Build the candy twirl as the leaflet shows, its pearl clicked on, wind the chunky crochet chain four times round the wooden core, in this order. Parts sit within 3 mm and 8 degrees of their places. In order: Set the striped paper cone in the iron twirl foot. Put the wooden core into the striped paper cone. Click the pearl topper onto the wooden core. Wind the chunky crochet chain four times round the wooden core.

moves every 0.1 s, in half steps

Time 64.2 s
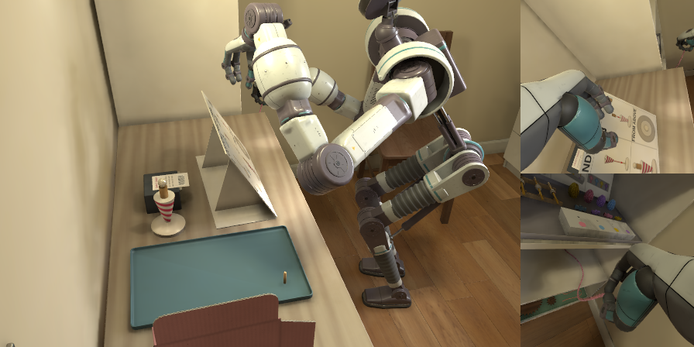C535 R501763772495600503419494559000t524547634i528566636m509555581e623771752 L485659601500600500570500429037t521470653i534413655m509414655e541680507

R531404444493506490500
R531406447493506490500
R525426460496506493500
R515456476497504494500
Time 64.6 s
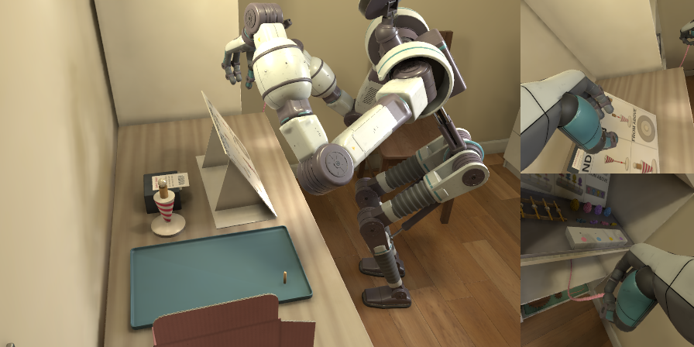C535 R507745762499600500422500563000t524547634i528566636m509555581e612769752 L485659601500600500570500429037t521470653i534413655m509414655e541680507

R507476487e473490511
R504482490498502496500e484484526
R504482490e491478538
R503480489e502462568
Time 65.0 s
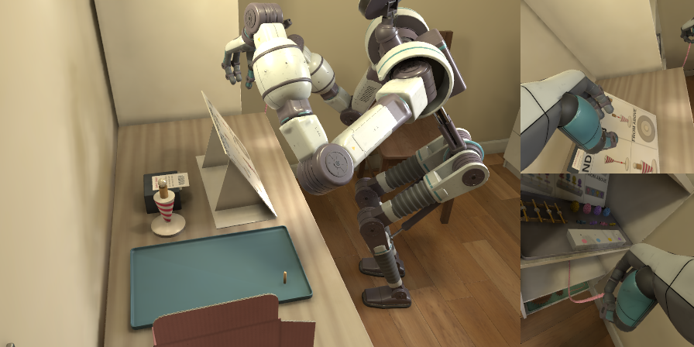C535 R509740759502600499423502564000t524547634i528566636m509555581e608766757 L485659601500600500570500429037t521470653i534413655m509414655e541680507

R503478489e514434613
R507480490497502497500e522408640
R510484493e517418610
R508484491e504446565
